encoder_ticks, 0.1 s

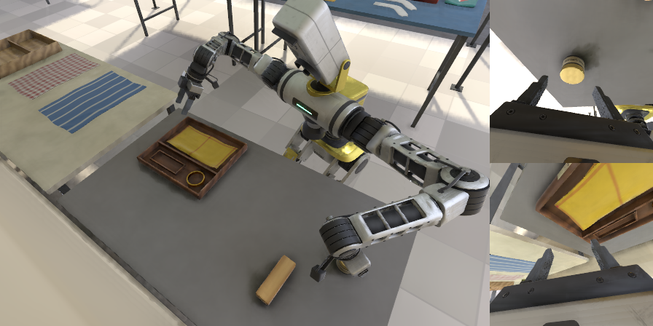R joints 147 84 -122 128 -100 86 -126, 410 -361 135, 56 -13 -82, 21 98 0, 72. L joints 138 64 -137 94 -67 111 10, 348 415 89, -40 8 -91, -20 -98 0, 86. Torso joints 235. Base. Camera 694 479 771, -36 -54 -76, -80 60 -4
3717,3004,656,3504,913,3022,619,72,3623,2775,493,3114,1288,3314,2161,86,235,0,0,2048

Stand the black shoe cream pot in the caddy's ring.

3717,3004,656,3504,913,3022,619,72,3618,2792,489,3135,1275,3303,2168,86,235,0,0,2048
